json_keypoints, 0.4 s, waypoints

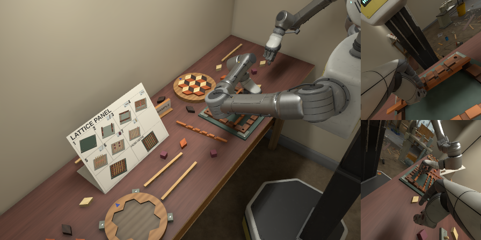R 491 -372 930, 0 5 -100, -3 100 5, 15, tips 15 29 135, 17 73 135, 7 47 80, -11 44 71. L 431 -56 856, -5 1 -100, 100 0 -5, 0, tips 17 -41 133, 17 -62 135, 7 -48 67, -11 -46 60. Base. Camera -44 1077 1966, 45 -54 -71, -78 -62 -2
{"right": {"points": [491.5, -378.7, 1050.3, 491.6, -389.8, 929.6, 490.5, -355.0, 931.4], "thumb": [15.0, 28.8, 134.5], "index": [16.8, 73.0, 135.0], "middle": [6.9, 46.8, 79.9], "ring": [-10.9, 43.6, 70.9]}, "left": {"points": [437.1, -56.9, 976.0, 441.0, -56.1, 855.7, 421.0, -56.2, 856.7], "thumb": [17.1, -41.0, 133.2], "index": [17.4, -62.0, 135.4], "middle": [7.3, -48.5, 67.5], "ring": [-10.7, -46.3, 60.1]}, "base": [0.0, 0.0, 0.000]}

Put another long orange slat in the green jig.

{"right": {"points": [491.4, -378.0, 1050.7, 491.5, -389.0, 929.9, 490.3, -354.3, 931.7], "thumb": [15.0, 28.8, 134.6], "index": [16.4, 73.0, 135.0], "middle": [6.7, 46.9, 79.9], "ring": [-10.9, 43.9, 70.2]}, "left": {"points": [436.7, -56.2, 971.6, 441.1, -55.7, 851.2, 421.2, -55.7, 852.2], "thumb": [20.6, -80.2, 112.1], "index": [27.4, -16.0, 105.4], "middle": [7.3, -48.4, 67.8], "ring": [-10.7, -46.1, 60.3]}, "base": [0.0, 0.0, -0.001]}
